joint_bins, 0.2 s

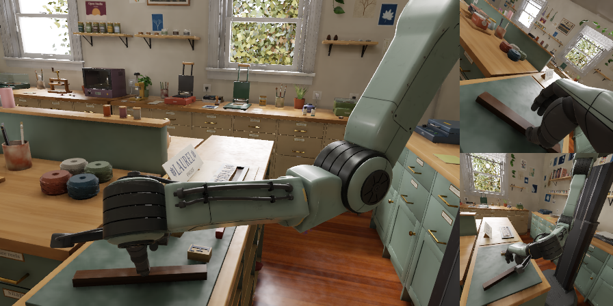R joints -37 21 75 -51 -107 96, 579 161 934, 8 -23 -97, 34 -91 24, 36, tips 19 29 149, 30 84 150, 8 84 150, -13 49 80. Torso joints 779. Base. Camera 331 595 1305, 20 -93 -31, -97 -22 4

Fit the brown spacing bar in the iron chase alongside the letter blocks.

127 129 123 130 129 132 79 128 128 128 128 128 128 128 128 128 128 128 128 128 128 128 128
